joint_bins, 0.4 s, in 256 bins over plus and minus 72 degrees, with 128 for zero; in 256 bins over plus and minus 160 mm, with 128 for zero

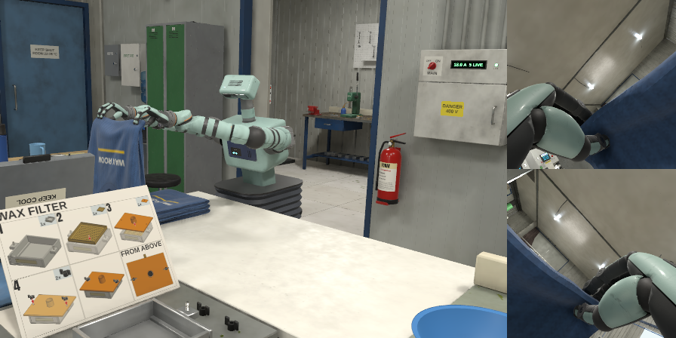R joints 106 42 -70 65 20 -54 98, 806 -103 1193, 86 1 -51, 51 1 86, 4, tips 13 32 104, 19 48 105, 3 49 105. L joints 101 44 -63 67 18 -54 93, 806 130 1192, 86 1 -51, -51 -1 -86, 4, tips 14 -32 104, 17 -49 106, 4 -48 105. Torso joints 175. Base. Camera 1838 1620 1386, -73 -66 -19, -67 74 3

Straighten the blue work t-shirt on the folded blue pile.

121 134 131 147 136 114 130 0 128 128 128 128 128 128 128 128 128 121 134 130 146 136 115 131 0 128 128 128 128 128 128 128 128 128 128 128 128 128
